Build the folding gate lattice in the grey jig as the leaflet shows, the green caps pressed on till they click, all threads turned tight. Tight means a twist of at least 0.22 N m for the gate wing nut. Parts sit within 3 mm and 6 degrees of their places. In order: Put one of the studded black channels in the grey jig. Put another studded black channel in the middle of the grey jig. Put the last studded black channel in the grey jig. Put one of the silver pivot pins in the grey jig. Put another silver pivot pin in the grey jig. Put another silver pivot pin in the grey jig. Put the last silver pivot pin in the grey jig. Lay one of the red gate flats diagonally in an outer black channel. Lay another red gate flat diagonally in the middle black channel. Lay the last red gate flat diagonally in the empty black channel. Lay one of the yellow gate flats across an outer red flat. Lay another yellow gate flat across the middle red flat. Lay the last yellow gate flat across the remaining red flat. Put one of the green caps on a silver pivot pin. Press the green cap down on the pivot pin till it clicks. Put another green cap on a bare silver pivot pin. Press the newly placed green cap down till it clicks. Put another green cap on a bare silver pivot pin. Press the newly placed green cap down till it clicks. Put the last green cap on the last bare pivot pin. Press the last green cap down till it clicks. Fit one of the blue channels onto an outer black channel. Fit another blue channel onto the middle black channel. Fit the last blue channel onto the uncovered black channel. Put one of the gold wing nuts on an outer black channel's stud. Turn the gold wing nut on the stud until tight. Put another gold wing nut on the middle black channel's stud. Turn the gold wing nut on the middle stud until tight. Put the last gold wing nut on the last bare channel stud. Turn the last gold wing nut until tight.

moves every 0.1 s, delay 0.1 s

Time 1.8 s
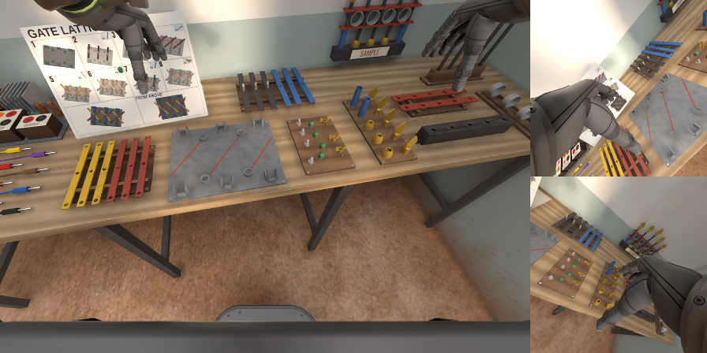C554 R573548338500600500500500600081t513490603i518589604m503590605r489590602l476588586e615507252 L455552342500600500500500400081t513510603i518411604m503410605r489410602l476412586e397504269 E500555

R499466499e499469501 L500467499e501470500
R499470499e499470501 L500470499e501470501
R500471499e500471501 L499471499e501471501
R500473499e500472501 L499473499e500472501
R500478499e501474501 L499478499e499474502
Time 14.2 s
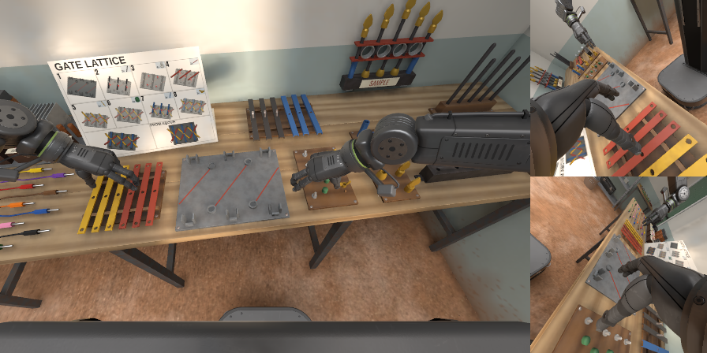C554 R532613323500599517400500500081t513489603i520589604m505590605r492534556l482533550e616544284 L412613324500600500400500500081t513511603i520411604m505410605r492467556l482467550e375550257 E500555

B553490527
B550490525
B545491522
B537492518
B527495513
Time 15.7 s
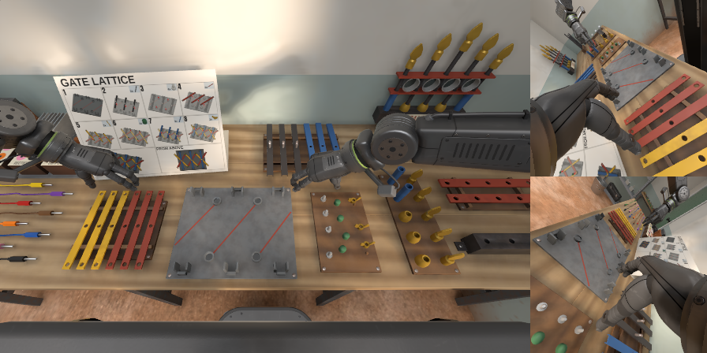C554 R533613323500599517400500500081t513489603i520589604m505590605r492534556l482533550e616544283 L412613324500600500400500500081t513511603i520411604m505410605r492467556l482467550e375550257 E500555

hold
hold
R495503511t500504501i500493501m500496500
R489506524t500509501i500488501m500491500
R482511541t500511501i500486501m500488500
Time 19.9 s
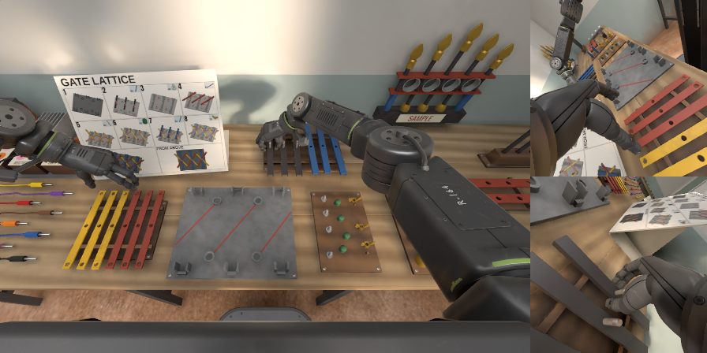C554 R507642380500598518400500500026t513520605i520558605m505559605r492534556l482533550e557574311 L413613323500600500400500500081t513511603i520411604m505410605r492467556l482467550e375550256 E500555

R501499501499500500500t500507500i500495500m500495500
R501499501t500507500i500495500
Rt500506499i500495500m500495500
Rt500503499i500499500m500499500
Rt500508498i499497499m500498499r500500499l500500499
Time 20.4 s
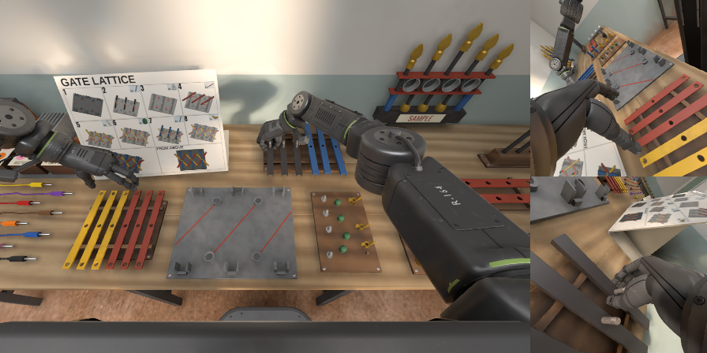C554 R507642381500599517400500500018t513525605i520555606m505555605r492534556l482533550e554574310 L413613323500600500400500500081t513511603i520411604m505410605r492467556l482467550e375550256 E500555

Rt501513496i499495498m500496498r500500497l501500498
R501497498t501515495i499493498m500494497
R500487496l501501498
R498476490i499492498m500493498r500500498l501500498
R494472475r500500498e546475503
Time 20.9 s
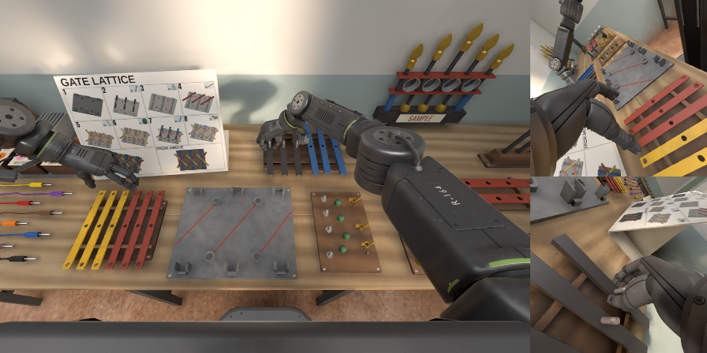C554 R507642381500599517400500500015t513526604i520554605m506555605r492534553l482533548e555574311 L413613323500600500400500500081t513511603i520411604m505410605r492467556l482467550e375550256 E500555

R489474458r500500498l500500498e552470501
R484482443e547470499
R481490434r500500498l500500498e537471498
R480495430e527471498
R480498429e515468500
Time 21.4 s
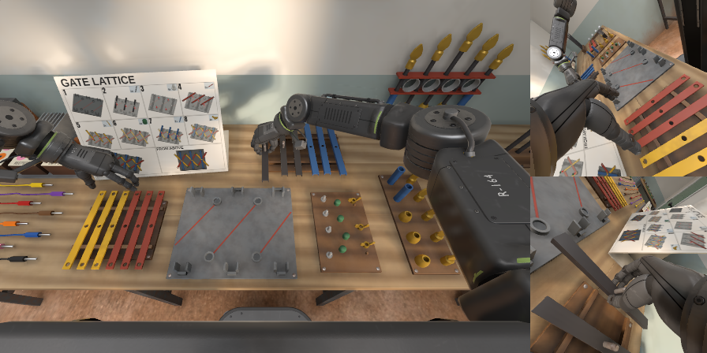C554 R503633369501598518400501500015t513526604i520554605m506554605r492533551l482533546e573563311 L412613323500600500400500500081t513511603i520411604m505410605r492467556l482467550e375550256 E500555

R479498430m499493497r500501498l500501499e504465502
R480498430e495463503
R479499430e492476503
R476498431e495494502
R468498437t502514496r499501499l500501499e492514502 Le500500502
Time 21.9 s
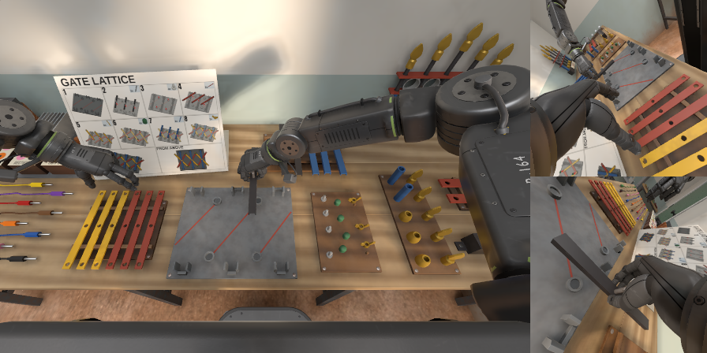C554 R494633344501598518400501501015t513526604i520554606m505554605r492534548l482534544e575549312 L412613323500600500400500500081t513511603i520411604m505410605r492467556l482467550e375550256 E500555

R460498444e485524503
R450497456e469526505
R442497464e456521506
R438497471
R439498474500500501500
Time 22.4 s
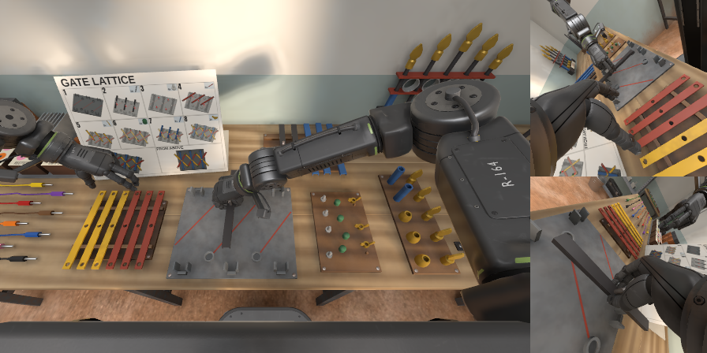C554 R477632321501599517400501500015t513526605i520554606m505554605r491535547l482535543e567557313 L412613324500600500400500500081t513511603i520411604m505410605r492467556l482467550e375550257 E500555

R444499477
R452501481
R463504485e466518495
R474508489e477521494
Re488519495
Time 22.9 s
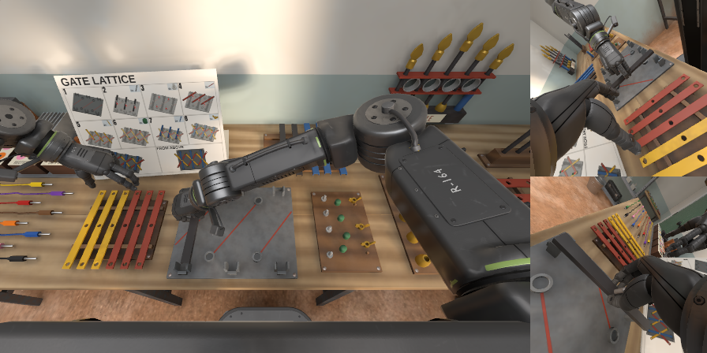C554 R456633312500599517400500500015t513526605i520554606m505554605r491535547l482535543e549562313 L413612324500600500400500500081t513511603i520411604m505410605r492467556l482467550e376550257 E500555

R494504497
hold
hold
hold
hold
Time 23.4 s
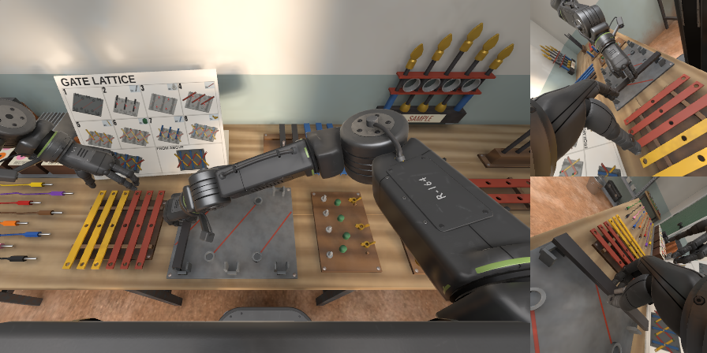C554 R452635311500599517400500500015t513526605i520554606m505554605r491535547l482535543e546567312 L413613324500600500400500500081t513511603i520411604m505410605r492467556l482467550e375550257 E500555

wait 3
R501499499
hold
hold
R502502500501499500500
R502505500502499500500e502509498
R502509500e502516496
R502513499t500514496r500501499e502519495
R502516499e500517495
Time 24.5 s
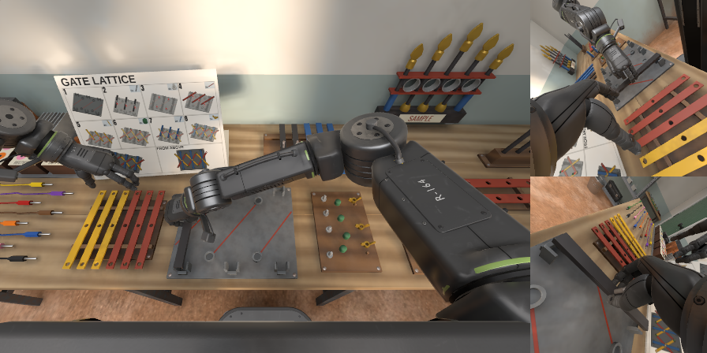C554 R452636311500598518400500499015t513526605i520554606m505554605r491535547l482535543e546569311 L413613324500600500400500500081t513511603i520411604m505410605r492467556l482467550e375550257 E500555

R501517499e499515495
R501514499e499515495
R501512498e500514495
R501508499e501514495
R501505499e502513495
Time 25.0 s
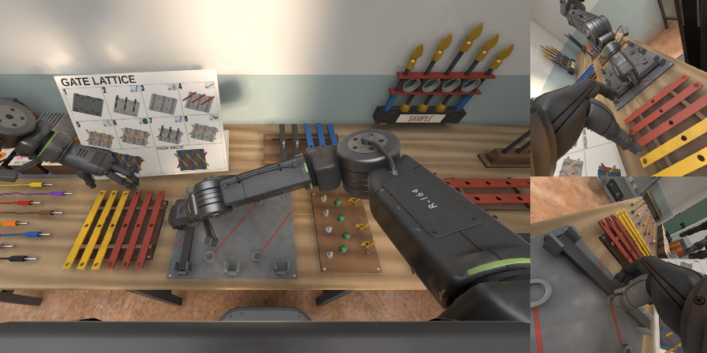C554 R452643311500598519400500499015t513526605i520554605m505554605r491536547l482535543e547576309 L413613324500600500400500500081t513511603i520411604m505410605r492467556l482467550e376550257 E500555

hold
hold
hold
hold
R501498499t501511497i499495498m500495498
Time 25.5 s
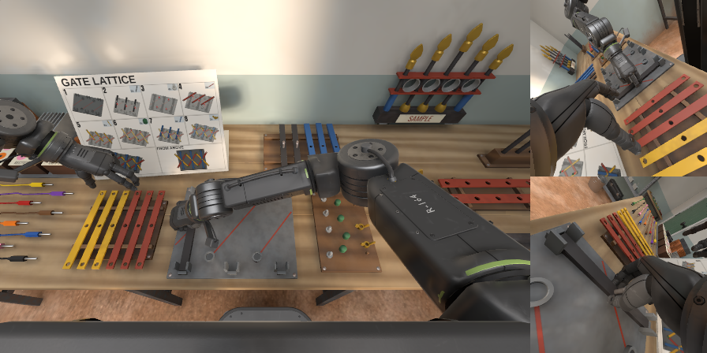C554 R452644312500598519400500499015t513526605i520554605m505554605r491536547l482535543e547579308 L413613324500600500400500500081t513511603i520411604m505410605r492467556l482467550e375550257 E500555

R501495499t500504499i500498499m500498499
R501483499t500499500i500501500m500501500
R503471500t500499500i500501500m500501500
R511461507t500498500i500502500m500502500
R522460516t500495500i500504500m500505500r500500501l500500501
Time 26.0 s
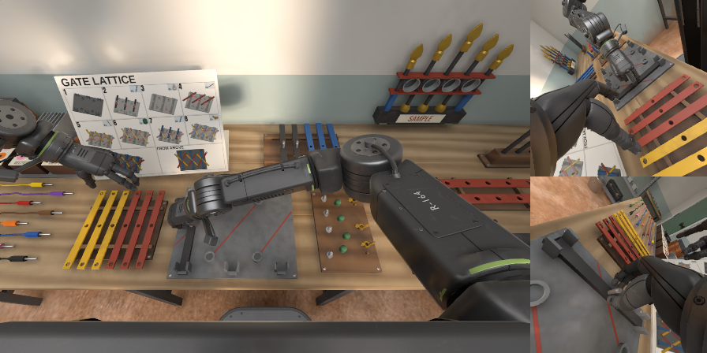C554 R453639312500598519400500499017t513525605i520555605m505555605r491536547l482535543e548577309 L413613324500600500400500500081t513511603i520411604m505410605r492467556l482467550e376550257 E500555

R535469527m500504500r500498505l500499503
R546481536m500502500r500499504
R553491541r500498504l501498504
R556496544r500500504l500500503e545481500
R557497544
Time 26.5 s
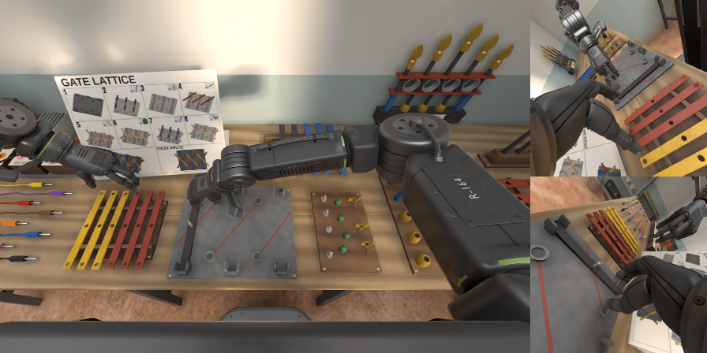C554 R468630324500598519400500499026t513520605i520559605m505559605r491534551l482533547e561569312 L413613324500600500400500500081t513511603i520411604m505410605r492467556l482467550e375550257 E500555

R557498545r500501503l500500501
R557498545r500500502l500500501
R556498547499501500500
R553498550
R548498553l501500501
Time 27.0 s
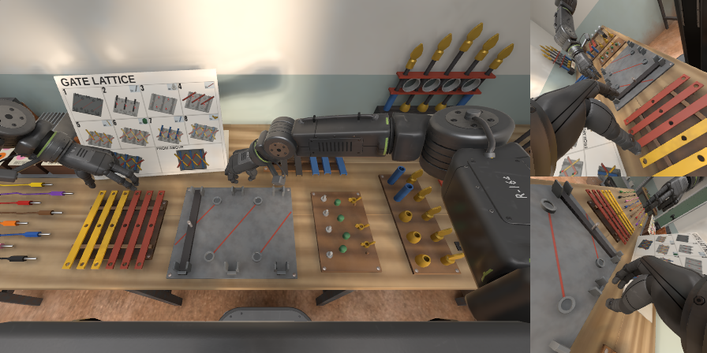C554 R487629340500598518400500499026t513520605i520559605m505559605r492534555l481534549e577564310 L413612324500600500400500500081t513511603i520411604m505410605r492467556l482467550e375550257 E500555

R545499556
R543499558
R542499558l500499501
R541498556e485508503
R537499552e478506505
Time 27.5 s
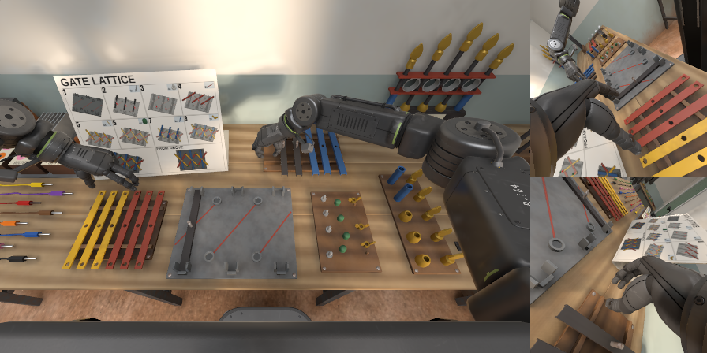C554 R505629362500599517400500500026t513520605i520559605m505559605r492534555l482533550e581567308 L412613324500600500400500500081t513511603i520411604m505410605r492467556l482467550e375550256 E500555

R533500545e474504506
R524505534
R517509522
R510509512
hold
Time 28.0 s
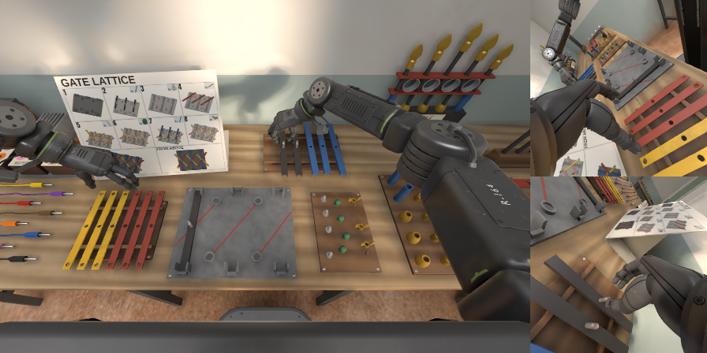C554 R517631380500599517400500500026t513520605i520559605m505559605r492534555l482533550e572570310 L412613323500600500400500500081t513511603i520411604m505410605r492467556l482467550e375550256 E500555

hold
hold
hold
hold
R501507498
R501515498
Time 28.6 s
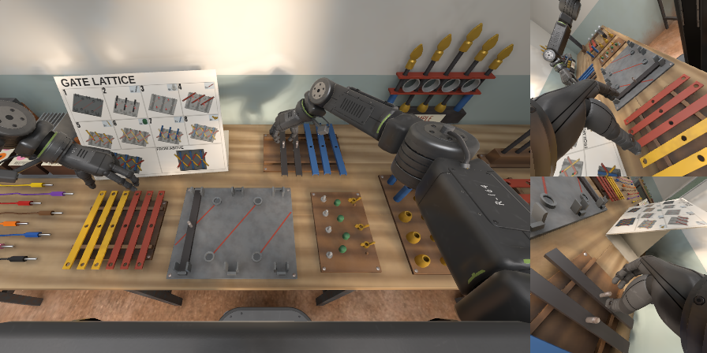C554 R518632381500598517400500500026t513520605i520559605m505559605r492534555l482533550e570571310 L412613323500600500400500500081t513511603i520411604m505410605r492467556l482467550e375550256 E500555

R501522497500501500500
R501524498
R501522498
R501517498
R500511498
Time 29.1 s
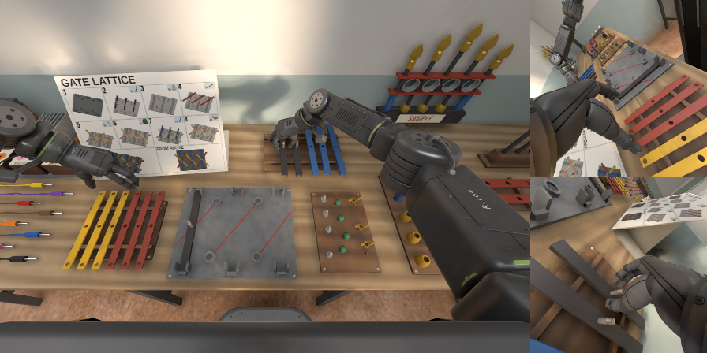C554 R518640380500599517400500501026t513520605i520559605m505559605r492534555l482533550e567575309 L412613323500600500400500500081t513511603i520411604m505410605r492467556l482467550e375550256 E500555

hold
hold
hold
hold
R501499500t500504500i500497500m500498500
R501498502501499499500t500506500i500495500m500495500
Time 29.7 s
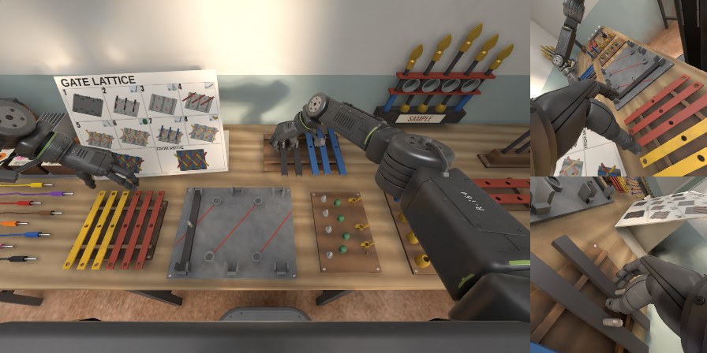C554 R518642380500598517400500501026t513520605i520559605m505559605r492534555l482533550e565577309 L412613323500600500400500500081t513511603i520411604m505410605r492467556l482467550e375550256 E500555

Rt500506500i500495500
Rt500506500i500494500m500495500
Rt500500499i500494500m500497500
Rt500506498i499497499m500498499l501500499
Rt501512496i499496498m500497498r500500498l501500498
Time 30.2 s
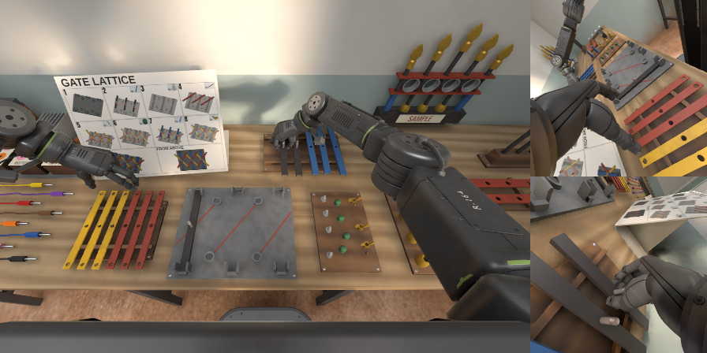C554 R518642381501598518400501500017t513523605i521553606m506554606r492534555l482533550e563576309 L412613323500600500400500500081t513511603i520411604m505410605r492467556l482467550e375550256 E500555

R501497498t501518495i498496498m499495498
R499487495t501516495i499494498r500500497l501500498
R497476490t501514496m499494498l501500498
R489473475t501513496i499492498m500493497r500500498e538484498
R481475459r500500498l500500498e544483495
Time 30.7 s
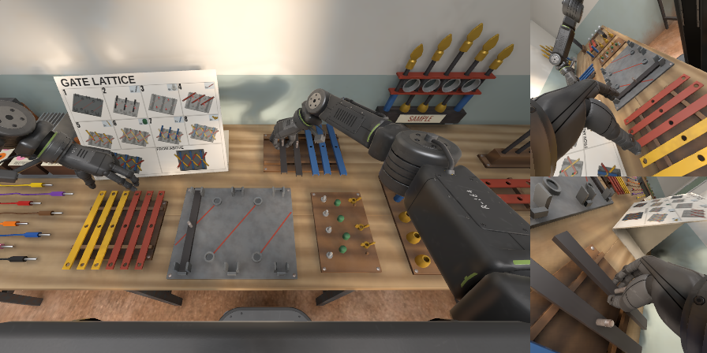C554 R517638380501598518400501500015t513526604i520554606m505554605r492534553l483533547e567575309 L413613323500600500400500500081t513511603i520411604m505410605r492467556l482467550e375550256 E500555

R474483444e541485494
R470491436499500501500r500500498l500500498e534486493
R469495433e525486495
R468497433r500500498l500501498e517485497
R468498432
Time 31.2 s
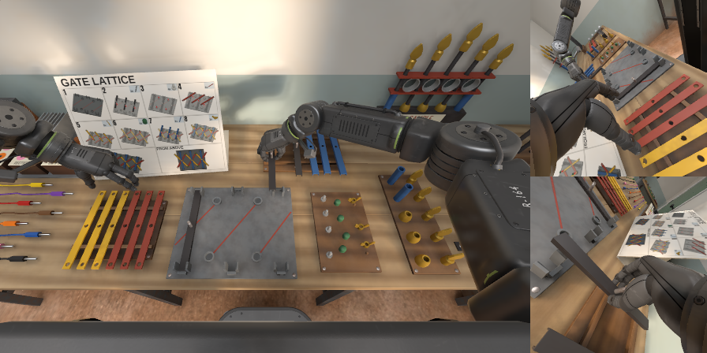C554 R506633360502598519400502500015t513526604i520554606m505554605r492533550l482533545e582568307 L412613323500600500400500500081t513511603i520411604m505410605r492467556l482467550e375550256 E500555

R467498433
R467498433r500501499l500501499
R468498433
R468498434
R469498436
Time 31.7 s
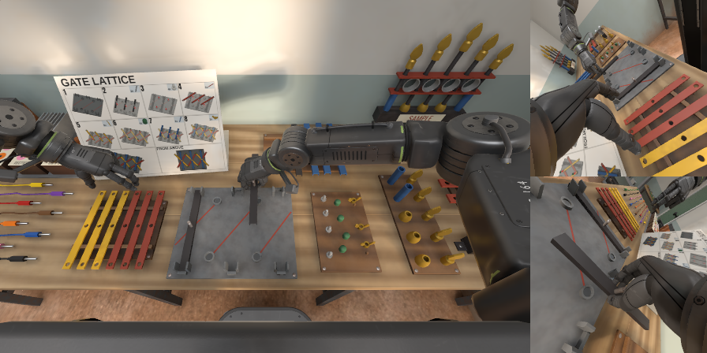C554 R494633334501598518400501500015t513526604i520554606m505554605r492534548l482534543e584564307 L412613323500600500400500500081t513511603i520411604m505410605r492467556l482467550e375550257 E500555

R471499441r500501499l500501499
R475501448
R481504460
R487508472
R493507483
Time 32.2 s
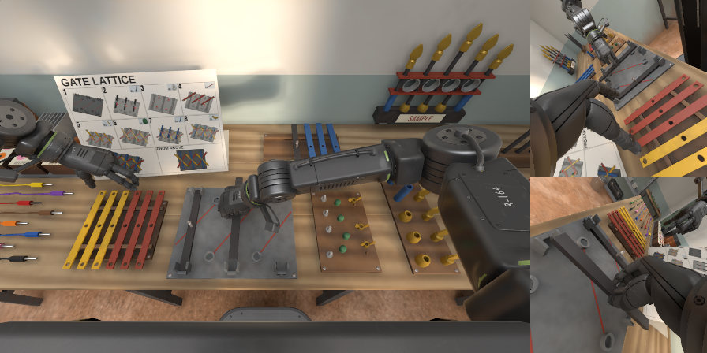C554 R483634314501598518400501500015t513526604i520554606m505554605r492535547l482535543e579571308 L413613324500600500400500500081t513511603i520411604m505410605r492467556l482467550e375550257 E500555

hold
hold
hold
hold
R501502499
R502505499
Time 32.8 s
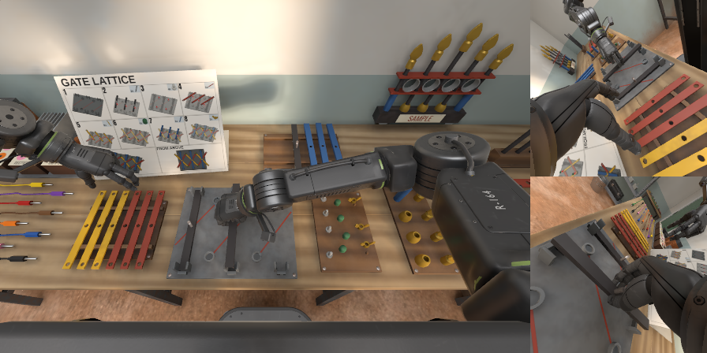C554 R482635311501598518400501500015t513526604i520554606m505554605r492535547l482535542e577574307 L413613324500600500400500500081t513511603i520411604m505410605r492467556l482467550e375550257 E500555

R502509499
R502513498e498505499
R502515498
R501517499501500500500
R501514499
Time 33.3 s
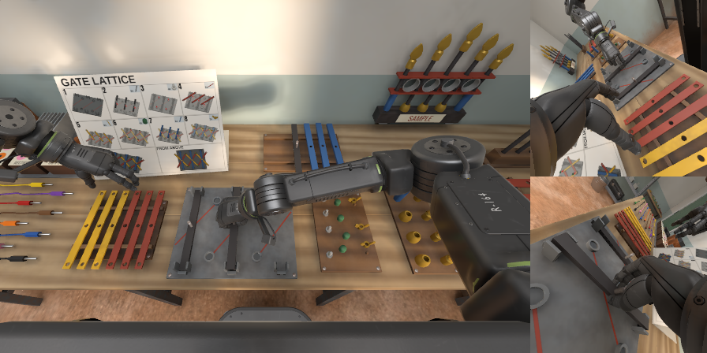C554 R482639311501598518400501500015t513526604i520554606m505554605r492535547l482535542e577576307 L413613324500600500400500500081t513511603i520411604m505410605r492467556l482467550e375550257 E500555

R501512499
R501508499
R501505499
hold
R501501499
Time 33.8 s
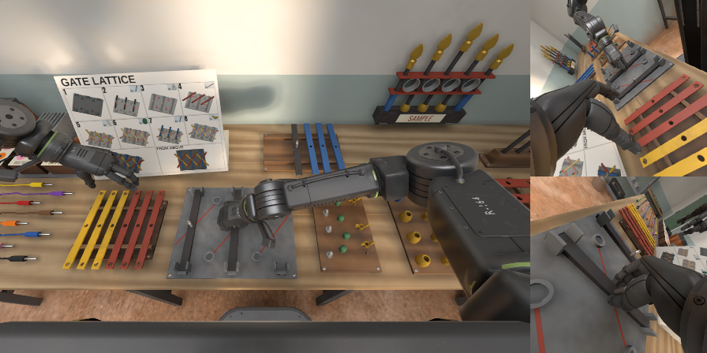C554 R482644311501598519400501500015t513526604i520554606m505554605r492535547l482535542e576578306 L413613324500600500400500500081t513511603i520411604m505410605r492467556l482467550e375550257 E500555

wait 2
R501499499t501506499i500496499m500497499
R501496499t500501500i500501500m500500501
R501485499t500499500m500501500
R502473502t500499500i500502500m500502500
R509465512t500498500i500502500m500503500
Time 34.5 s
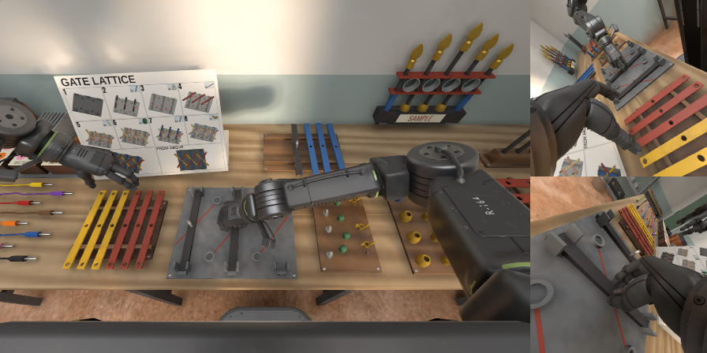C554 R482643311501598518400501500018t513525605i520555606m505555606r492535547l482535542e577578306 L413613324500600500400500500081t513511603i520411604m505410605r492467556l482467550e375550257 E500555

R518464524t500494500i500505500m500505500r500500501l500499501
R528473539r500499505l501498504
R534483548r500500504l500499503
R538491555r500499503l501499505
R540494557499501501500r500500502
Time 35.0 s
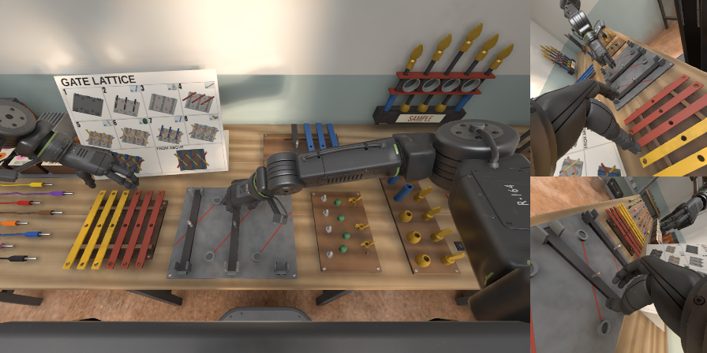C554 R488632319501598519400501500027t513520605i520559606m505559605r492534550l482534545e583567307 L413613324500600500400500500081t513511603i520411604m505410605r492467556l482467550e375550257 E500555

R540495558l500499503
R540496558r500500502l500499502e513492495
R541496558l500500501
R541496558r500500502l500500501
R541496558
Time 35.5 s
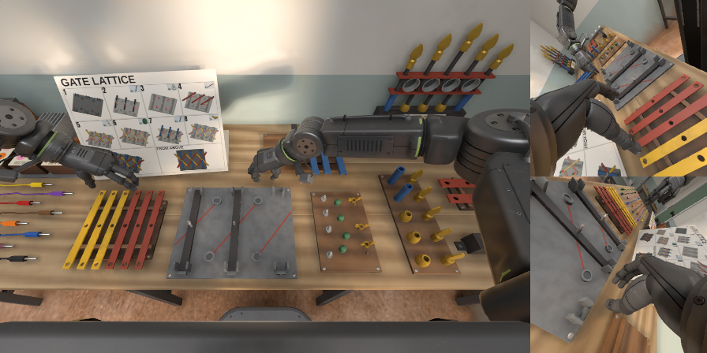C554 R504630344500599517400500501028t513519605i520560606m505560605r492534554l482533549e589562306 L412613324500600500400500500081t513511603i520411604m505410605r492467556l482467550e375550257 E500555

R540497557
R540497556
R539497555
R536498550
R531500543
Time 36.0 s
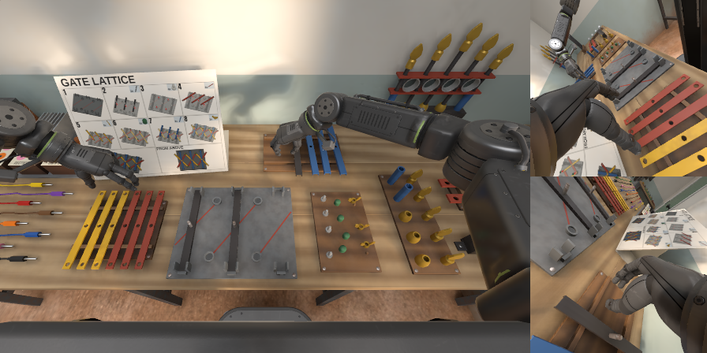C554 R520629367500599517400500501028t513519605i520560606m505560605r492534555l482533550e587567305 L412613323500600500400500500081t513511603i520411604m505410605r492467556l482467550e375550256 E500555

R523504532
R516509521
R509508511
R505505505
hold
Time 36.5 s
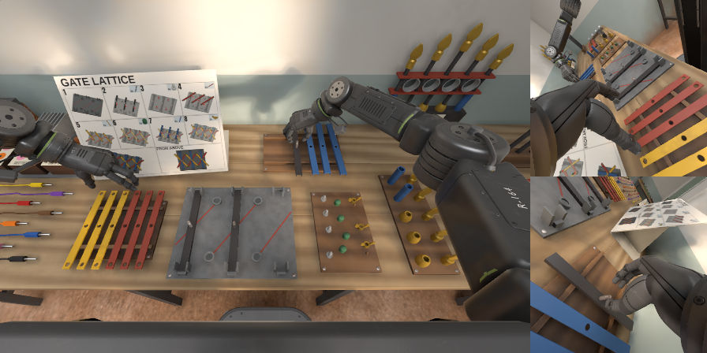C554 R529631380500599517400500501028t513519605i520560606m505560605r492534555l482533550e578570308 L412613323500600500400500500081t513511603i520411604m505410605r492467556l482467550e375550256 E500555

R502500500500500500500
hold
hold
hold
R501508497e495502502
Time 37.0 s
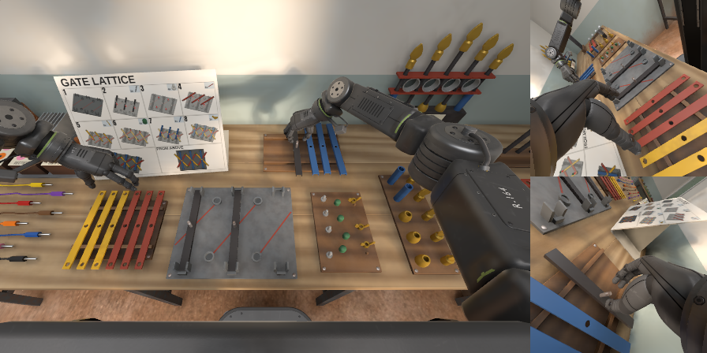C554 R529631381500599517400500500028t513519605i520560606m505560605r492534555l482533550e577570308 L412613323500600500400500500081t513511603i520411604m505410605r492467556l482467550e375550256 E500555

R501516497501499500500
R501522497
R501524498
R500521498
R501518498
